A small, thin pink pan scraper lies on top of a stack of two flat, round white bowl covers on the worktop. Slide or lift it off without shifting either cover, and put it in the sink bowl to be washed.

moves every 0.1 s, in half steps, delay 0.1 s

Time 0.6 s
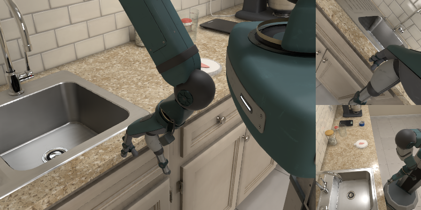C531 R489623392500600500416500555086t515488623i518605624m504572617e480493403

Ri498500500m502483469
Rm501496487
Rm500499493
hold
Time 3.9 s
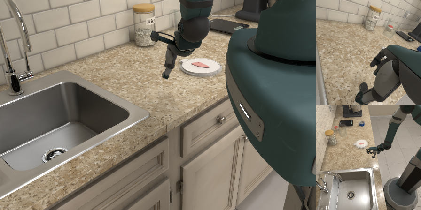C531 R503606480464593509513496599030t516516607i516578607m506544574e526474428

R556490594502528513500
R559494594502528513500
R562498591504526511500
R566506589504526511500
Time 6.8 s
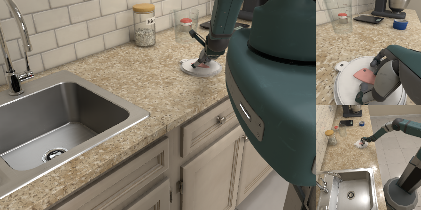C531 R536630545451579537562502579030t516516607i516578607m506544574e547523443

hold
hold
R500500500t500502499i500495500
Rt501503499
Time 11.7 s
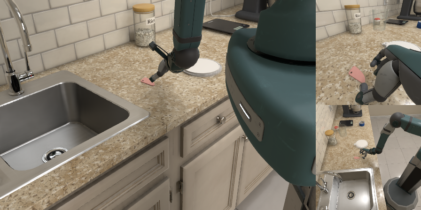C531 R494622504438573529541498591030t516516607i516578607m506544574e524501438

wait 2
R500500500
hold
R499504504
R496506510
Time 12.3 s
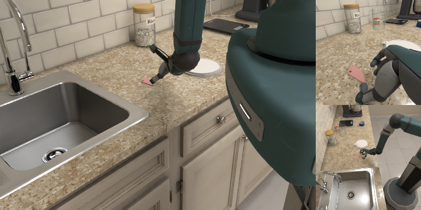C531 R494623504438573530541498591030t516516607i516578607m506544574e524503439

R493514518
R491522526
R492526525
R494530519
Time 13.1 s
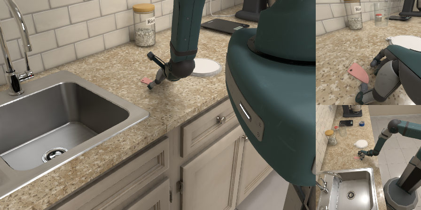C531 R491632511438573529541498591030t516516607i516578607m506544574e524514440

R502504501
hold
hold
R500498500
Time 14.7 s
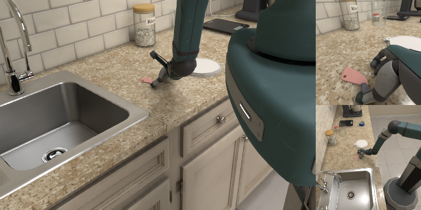C531 R494633516439573531544499590031t516516607i516578607m506544574e526516440

R486490498498496499500
R470490501495494496500
R459490504492490493500
R464494505494492495500
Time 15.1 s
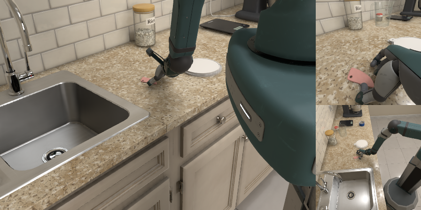C531 R490631516439574527541500591031t516516607i516578607m506544574e524514440

R476498506495494496500
R487502502
hold
hold
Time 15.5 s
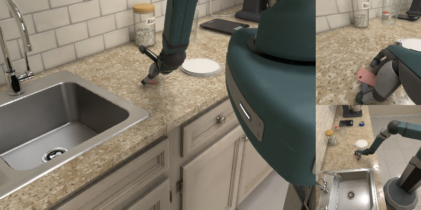C531 R485631517440577523537502593031t516516607i516578607m506544574e522514439

R500498500
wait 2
R502502501502502501500
R500504503502502504500
R499508504502504504500
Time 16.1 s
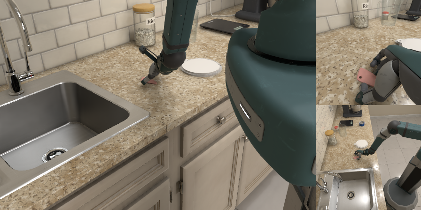C531 R485631517440576524538501593031t516516607i516578607m506544574e522514439

R500512503502504504500
R502512501502502504500
R500510500
hold
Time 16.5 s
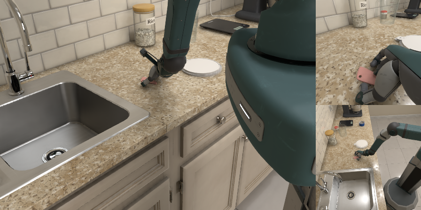C531 R485633518438574526540501592030t516516607i516578607m506544574e522517439

hold
R500500500t501504500i501495501
R500498500t501505499
hold
Rt500504500i500495500
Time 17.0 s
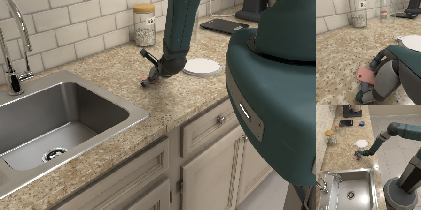C531 R485633518438574526540501592026t516519607i517574608m506544574e522518439

Ri500495500
Rt500502500i500495500
Rt501502500i501495500
Rt501503500i501495500
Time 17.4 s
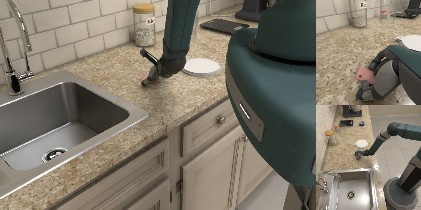C531 R485633518438574526540501592019t516522607i517569608m506544574e522518439

Rt500502500i500497500
Rt499501499i500498498
Rt500503498i501496497m500500497
Rt500505498i501494497
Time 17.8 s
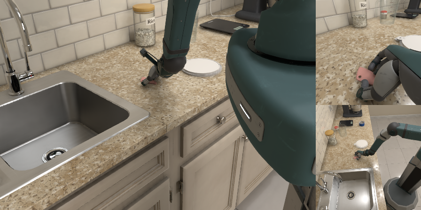C531 R485633518438574526540501592017t517523607i517567608m506544574e522518439

Rm500500497
Rt500505498i501493498m500500497
Rt500505498m500500497
R500494500m500500497
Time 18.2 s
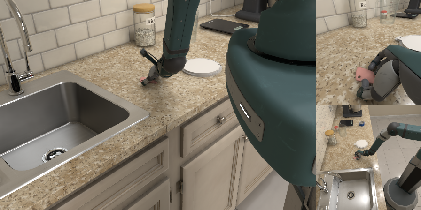C531 R485633518438574526540501592016t517524607i517567608m506544570e522518439

R498484499
R493468496500498500500m500500497
R485456493500496497500
R469448484500492497500m500500497
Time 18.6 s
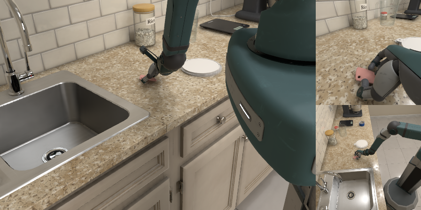C531 R485629518438574525539501592016t517524607i517567608m506544567e521514439

R451446474498488496500
R431454464498480490500
R413466457496474486500m500501498
R404478451497472485500
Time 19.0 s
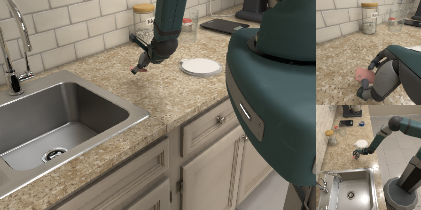C531 R475619512439577519530500595016t517524607i517567608m506544564e517502436

R401488449497470485500
R400496448497470485500
R401500449497470485500
R401506449499470483500
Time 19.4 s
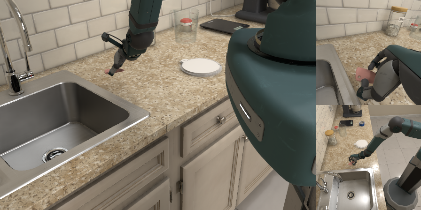C531 R454616501446584505509500600017t517524607i517567608m506545562e507499430

R401512449500470484500
R404522449501472487500
R409534450499474489500
R419550456499478492500
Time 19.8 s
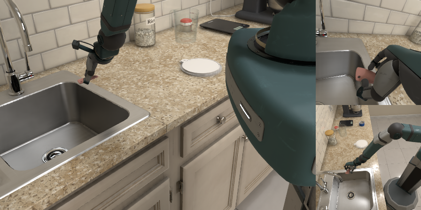C531 R433619490457590493486501599017t517525607i517567608m506545562e497503424

R432568462500482494500
R453578475500488497500
R473578485
R488568492502498501500
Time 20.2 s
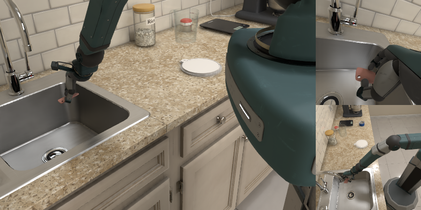C531 R419633482464592487473503596017t517525607i517567608m506545562e490519420

R497554497
R498536499
R500522500
R502510501
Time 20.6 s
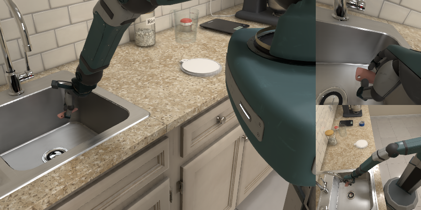C531 R417645481463592487471502596017t517525607i517567608m506545562e491534418

hold
hold
hold
R500504500
R500514500e500514500
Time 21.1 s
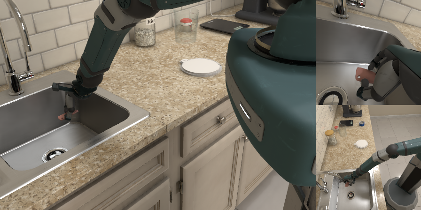C531 R417647481463592487471502596017t517525607i517567608m506545562e491535418

R500530500e499528502
R500542500e500542500
R500552500e503554497
R500550500e503554497
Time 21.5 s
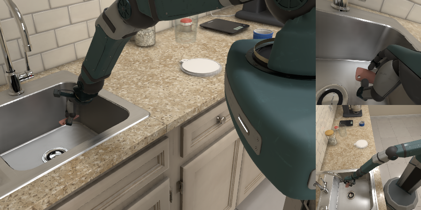C531 R417653481463592487472502596017t517525607i517567608m506545562e491542418

R500542500e501542498
R500538500e500538500
R500536500e499536502
R500538500e500538500
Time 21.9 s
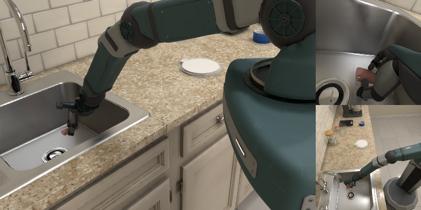C531 R417663481463592487472502596017t517525607i517567608m506545562e491552417

R500538500e500536500
R500530500e497526503
R500516500e497512503
hold
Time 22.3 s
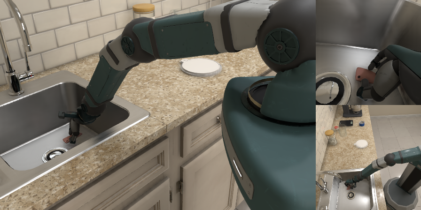C531 R417671481463592487472502596017t517525607i517567608m506545562e491560418

hold
hold
hold
hold
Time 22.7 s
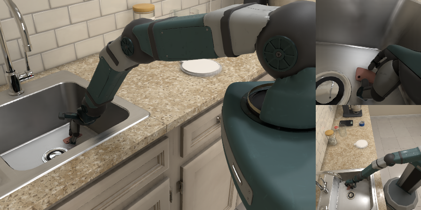C531 R417671481463592487472502596017t517525607i517567608m506545562e491560418

R500502500
R500506500
R500510500
R501510498
R500508500
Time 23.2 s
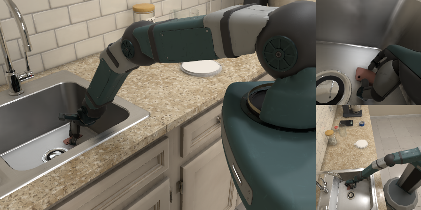C531 R417673481463592487472502596017t517525607i517567608m506545562e491562417

R500508500
R500510500
R500510500
R500508500t499503498i501495498
